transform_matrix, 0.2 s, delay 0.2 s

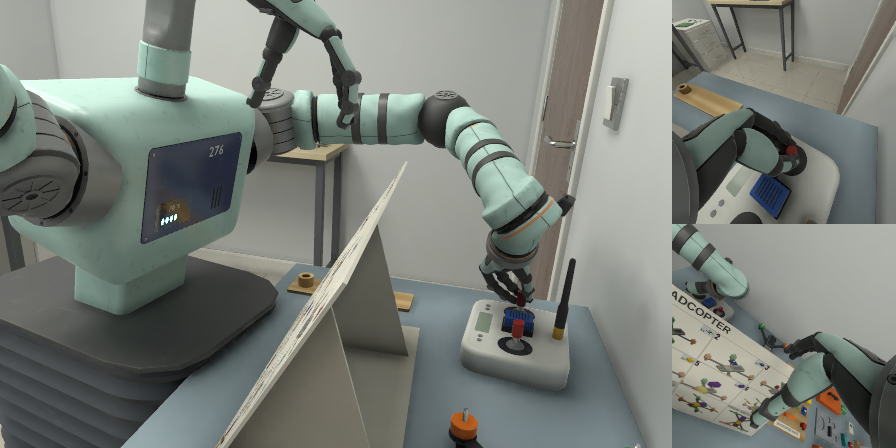R 357 -113 357, -8 0 -100, 100 0 -8, 81, tips 13 -10 103, 18 89 104, 3 90 105. L 562 214 69, 49 35 -80, 82 -49 29, 9, tips 12 -28 104, 20 -48 105, 5 -50 105. Base. Camera 592 -529 402, -40 86 -32, 90 43 4
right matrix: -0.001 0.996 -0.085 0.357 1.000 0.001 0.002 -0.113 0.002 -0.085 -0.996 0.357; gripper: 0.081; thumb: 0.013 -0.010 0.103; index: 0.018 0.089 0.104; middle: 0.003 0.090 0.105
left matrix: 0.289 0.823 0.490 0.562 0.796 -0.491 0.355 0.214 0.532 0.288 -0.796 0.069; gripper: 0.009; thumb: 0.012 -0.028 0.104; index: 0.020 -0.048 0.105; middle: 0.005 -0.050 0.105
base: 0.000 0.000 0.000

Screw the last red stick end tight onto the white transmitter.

right matrix: -0.001 0.996 -0.084 0.358 1.000 0.001 0.002 -0.113 0.003 -0.084 -0.996 0.357
left matrix: 0.488 0.667 0.563 0.562 0.692 -0.689 0.216 0.215 0.532 0.284 -0.798 0.067; gripper: 0.000; thumb: 0.016 -0.052 0.094; index: 0.018 -0.038 0.101; middle: 0.005 -0.037 0.099
